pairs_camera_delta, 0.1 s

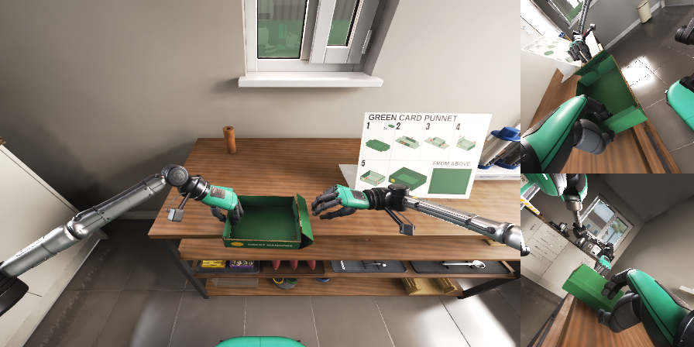R 185 124 537, -70 52 48, -71 -53 -46, 26, tips 15 27 124, 23 68 125, 6 68 125, -10 41 66, -21 39 59. L -98 148 550, 3 74 67, -99 9 -6, 3, tips 15 -38 123, 25 -56 124, 10 -57 124, -10 -43 56, -22 -42 51. Base. Head 0 35. Camera 507, 0 -74 -67

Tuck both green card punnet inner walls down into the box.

R: position x=-15 y=+1 z=+2 rotation rx=+0.0 ry=-1.8 rz=-1.0 grip=-10 thumb thumb_x=+1 thumb_y=+10 thumb_z=-2 index index_x=+0 index_y=-6 index_z=-1 middle middle_x=+0 middle_y=-6 middle_z=-1 ring ring_x=+0 ring_y=+0 ring_z=-2 little little_x=+0 little_y=+0 little_z=-1 | L: position x=+0 y=+0 z=+0 rotation rx=+0.0 ry=-0.2 rz=-0.1 grip=-3 thumb thumb_x=+4 thumb_y=-26 thumb_z=-12 index index_x=-3 index_y=+12 index_z=-5 middle middle_x=-5 middle_y=+19 middle_z=-11 ring ring_x=+0 ring_y=+1 ring_z=-1 little little_x=+0 little_y=+0 little_z=+0 | base forward=+0 left=+0 turn_left=+0.0
